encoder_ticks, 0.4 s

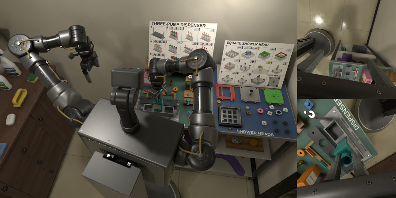R joints 110 -11 -116 95 -58 16 119, 445 57 1004, 0 0 -100, -98 20 0, 26. L joints 149 60 -132 128 -84 27 -113, 380 421 1166, 0 0 -100, 99 16 0, 110. Torso joints 799. Base. Camera -259 -240 2057, 52 27 -81, 39 -92 -6
3295,1920,729,3133,1383,2234,3396,26,3743,2734,544,3499,1095,2359,766,110,799,0,0,2048

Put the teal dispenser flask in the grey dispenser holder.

3270,1916,716,3124,1389,2213,3391,22,3742,2734,544,3499,1095,2359,766,110,799,0,0,2048
